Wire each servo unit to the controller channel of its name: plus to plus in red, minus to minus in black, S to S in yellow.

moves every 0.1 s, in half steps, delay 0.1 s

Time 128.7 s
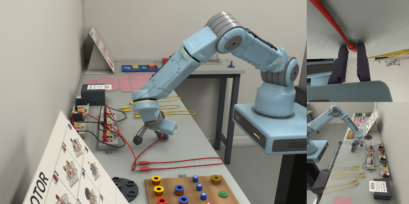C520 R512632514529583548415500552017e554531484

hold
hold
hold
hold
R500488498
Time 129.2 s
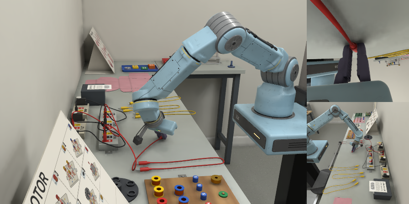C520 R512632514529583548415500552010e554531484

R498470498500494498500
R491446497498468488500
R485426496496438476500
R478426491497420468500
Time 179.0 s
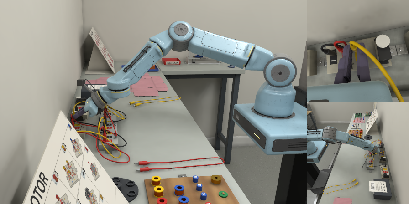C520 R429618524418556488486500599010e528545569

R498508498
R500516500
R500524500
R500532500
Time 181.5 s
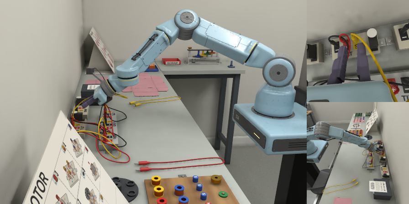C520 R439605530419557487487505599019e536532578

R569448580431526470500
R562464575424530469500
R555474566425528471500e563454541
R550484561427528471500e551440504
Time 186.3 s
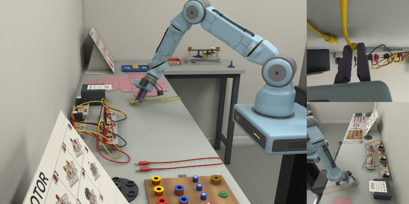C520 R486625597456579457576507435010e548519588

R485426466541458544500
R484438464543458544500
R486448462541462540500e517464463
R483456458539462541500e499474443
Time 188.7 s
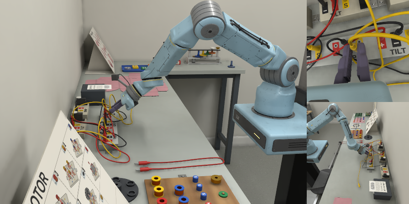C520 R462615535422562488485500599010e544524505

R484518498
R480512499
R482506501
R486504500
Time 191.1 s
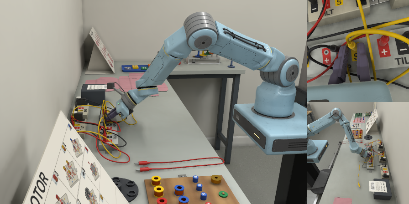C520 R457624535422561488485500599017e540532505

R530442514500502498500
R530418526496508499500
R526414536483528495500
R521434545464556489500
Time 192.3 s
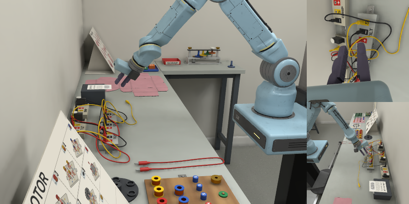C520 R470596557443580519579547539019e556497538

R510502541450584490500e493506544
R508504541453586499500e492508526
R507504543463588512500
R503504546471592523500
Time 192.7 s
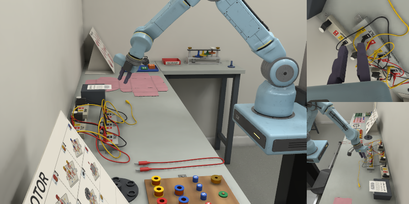C520 R472595568463592516581540456019e555498549

R501508546478594530500
R501510548481596531500
R503514546481594531500
R503518548483592531500
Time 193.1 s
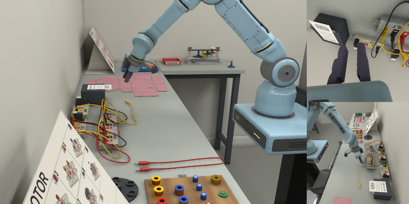C520 R473597578460588526523537410019e552500542

R504524550483594531500
R501528544482592529500
R503536544482594529500
R503546544481596531500
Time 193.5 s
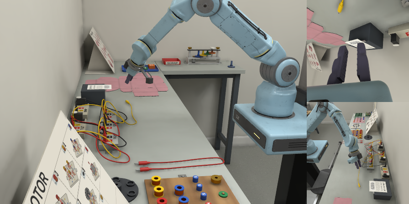C520 R474602589464583542451521416019e545510529

R500558540486576524500
R500570538492546515500
R498568529495522507500
R500546514
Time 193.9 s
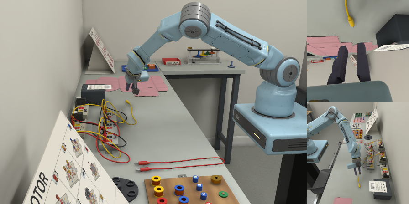C520 R474614597475583550411501454019e535528523

R499524504
hold
hold
hold
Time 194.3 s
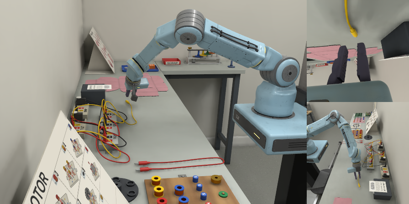C520 R474620600476583550410500457019e533532526

R493516519500498500500
R485534537500496500500
R484540541500496500500
R488536530500496500500
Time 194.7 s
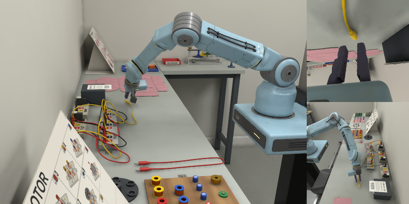C520 R472624604475583550410500456019e531534530

R493532517
R497528507
R500516502
hold
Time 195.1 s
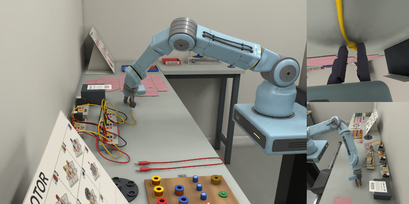C520 R470632608475583549411500454019e528539535

R500500500
R500500498500500500482
hold
hold
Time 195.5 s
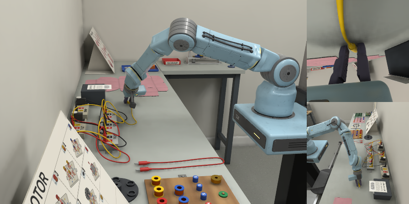C520 R470632608474583549411500454017e528540536

hold
hold
hold
R500488500
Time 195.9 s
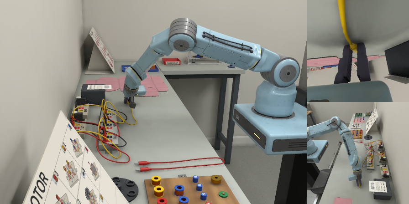C520 R470632608474583549411500454010e528540536

R498470498496502503500
R493440491482512515500
R487416484462526528500e534414539
R477406471444538541500e543404558
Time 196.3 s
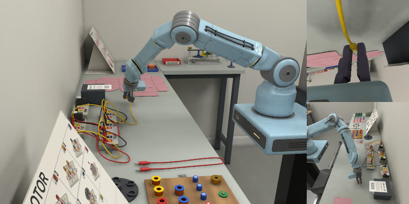C520 R469623606471585543409489460010e530534537

R466412461434544547500e547410570
R457420456431546549500e548424574
R452432451429546549500e543442570
R447444443428548547500
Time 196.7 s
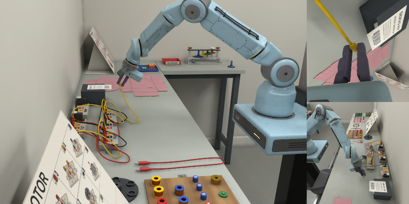C520 R461605598450586514414449507011e540515550

R442452440427550540500
R437464435424554530500
R432478429420556522500
R428498424420554518500
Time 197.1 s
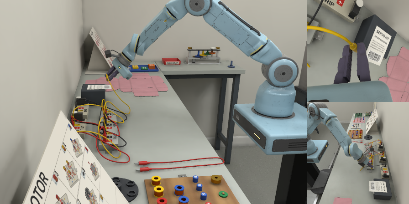C520 R449596584430572495444451567011e544510558

R426516424422552516500
R428544428431546515500
R433570433445536511500
R452582453469520507500
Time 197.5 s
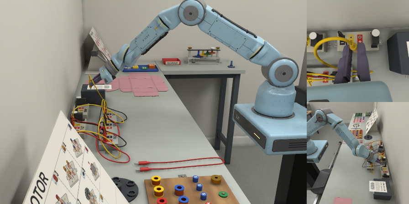C520 R433601569420558487479492597011e538519556

R474574474490508504500
R490556489
R495534495
R500516500
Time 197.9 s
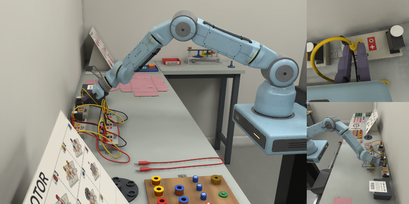C520 R428615563418555488485500599011e530533552

hold
hold
hold
R492510499
R482518499498500498500
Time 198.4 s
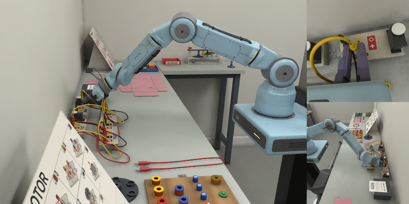C520 R428616563418556488485500599011e530534551

R477518497
R478512499
R481506497
R486504498
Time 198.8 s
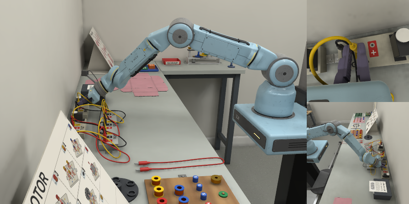C520 R424619563418556487485501599011e528540553

R492504499
R498508500
R500518500
R500524500
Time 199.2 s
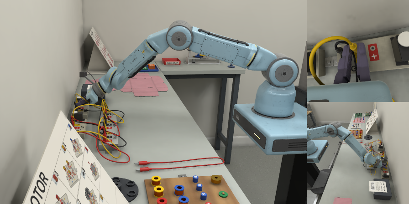C520 R422621563418556487485501599011e527542554

R500532498500500500500
R500534498
R500532498
hold
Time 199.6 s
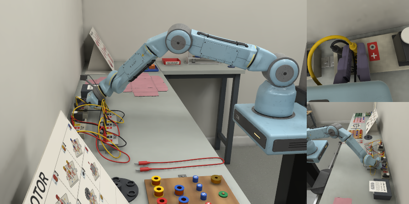C520 R422624563417554487485501599011e526545553

R502516498
R502510498
hold
hold
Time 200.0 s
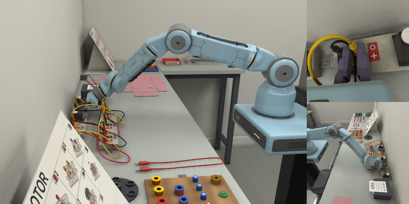C520 R422624563417554487485501599011e526545553

R502510498501500496510
R502510498501500496507
hold
hold
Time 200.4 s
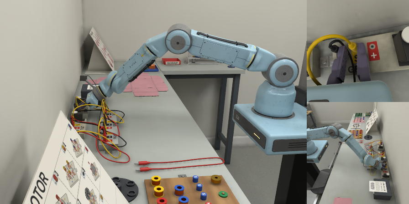C520 R422625563418555487485501599018e526545553

R504502499
R508496501
R518482501
R527466504
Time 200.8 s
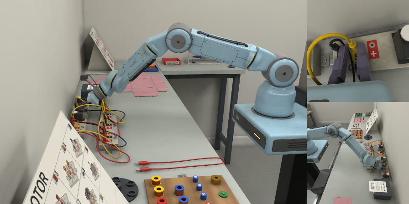C520 R423624563418556487485501599018e526544553

R532444499
R537426488
R548412468502496502500
R563410448508488501500
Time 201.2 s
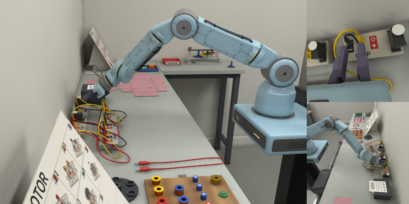C520 R431610562418556487485500599018e531531551

R572424426524472498500
R579436411542450498500
R583454406554434496500
R583466406560426495500
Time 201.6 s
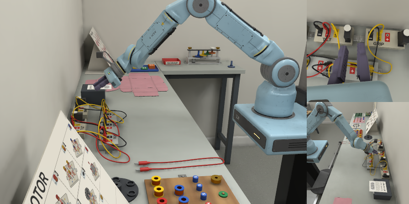C520 R447595545423560478458479588018e543511542

R577478409562424496500
R573486410564422496500
R570492414564422496500
R568498419562422496500
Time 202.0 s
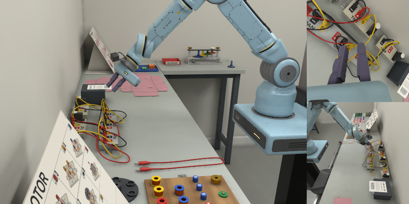C520 R463590526440574470420451536018e554499536

R566502419563424502500
R564504419564426510500
R564506417563424517500
R562510416562424523500
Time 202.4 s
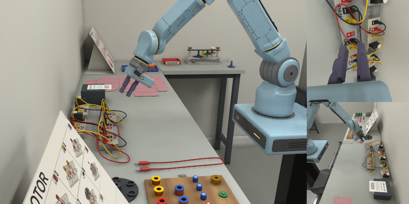C520 R478590509452585478423447463018e563493524

R560516414561426525500
R561522412560428523500
R566532405560428523500
R566540403556430524500
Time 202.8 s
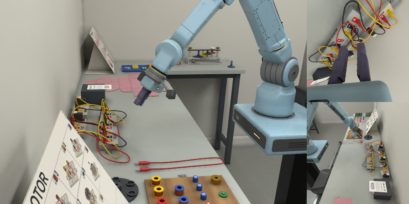C520 R492594490447584488469467411018e573491511

R562556403548440521500
R559572408537454517500
R545582426524472510500
R527582451511488504500
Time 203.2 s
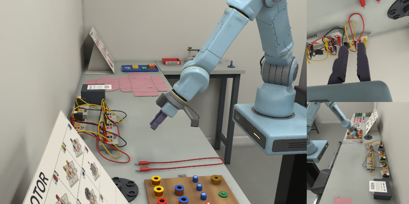C520 R505607470439579491512498401018e582499490

R514570472
R506550487
R501526496
hold
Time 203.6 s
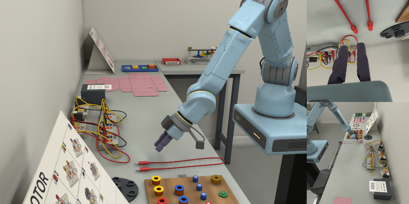C520 R508620465439579491515501401018e580509480

hold
hold
R477516495500498500500
R457532495500496500500
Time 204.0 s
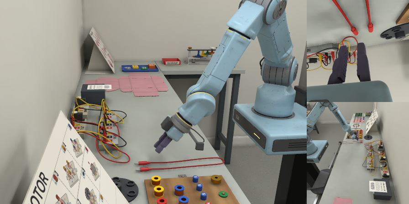C520 R507621464439579491515500401018e579510480

R453538495500496500500
R463534496
R477532497500498500500
R492530499
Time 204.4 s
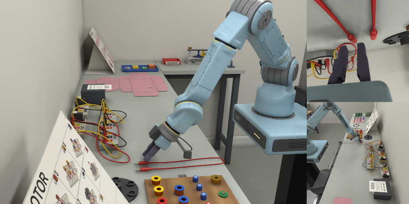C520 R498629463439579490517500401018e570517480

R498518500
hold
hold
R502500500500500500482
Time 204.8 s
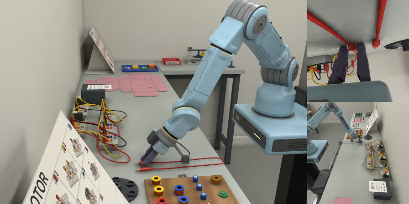C520 R497632463439579489518500402018e567520479

hold
hold
hold
hold
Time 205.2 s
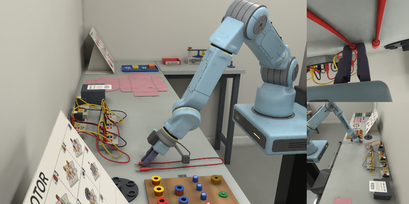C520 R498632463439579489518500402011e567520479

hold
R500486500
R498468502496504501500
R493438509478522503500
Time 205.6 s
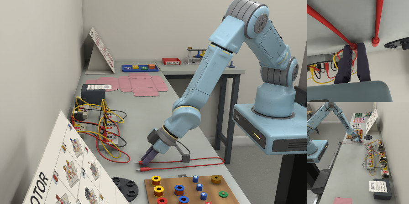C520 R498630463439579489517500402010e568520480

R489416518459544508500
R484408527443560511500
R479416536435568512500
R473428545431572515500
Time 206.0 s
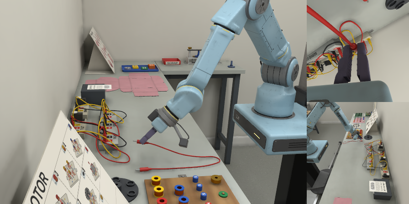C520 R496615466432572488489473404010e570508489

R471438549433574514500
R469448551433574512500
R468454556431574513500
R468466558429568509500
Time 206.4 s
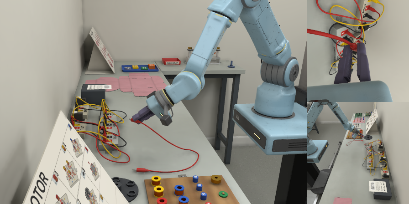C520 R488599478419559498448427455010e569501499

R467470562424566504500
R467478564419558498500
R467486560416552495500
R465494562416550493500
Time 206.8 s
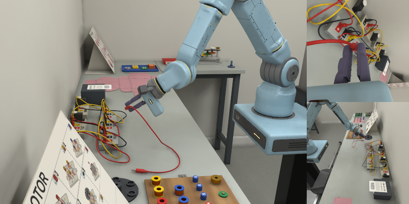C520 R481594492419558503445422529010e565497510

R465500564416548493500
R465510564420546492500
R463518564424544494500
R460536567430540495500
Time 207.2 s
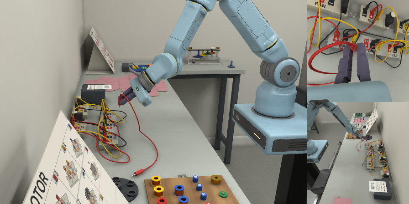C520 R474594505422563495463461585009e557497531

R457558573435536496500
R463574560455524497500
R474580540480512499500
R487566518
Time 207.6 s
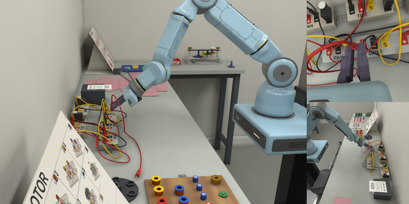C520 R466605518422562488484498599007e545508555

R495542507
R500520502
R500508500
hold
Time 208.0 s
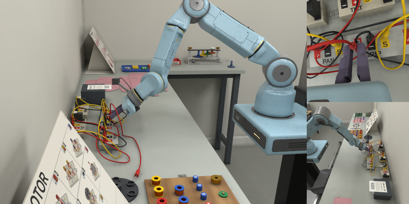C520 R464615520422562488485500599010e539517559

hold
hold
hold
R488504498
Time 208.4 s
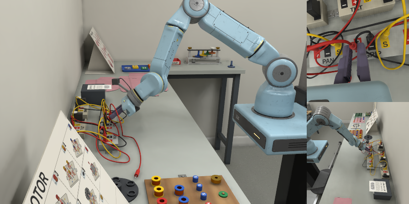C520 R464615520422562488485500599010e539517559

R477510495
R479516495
R486516498
R492514501
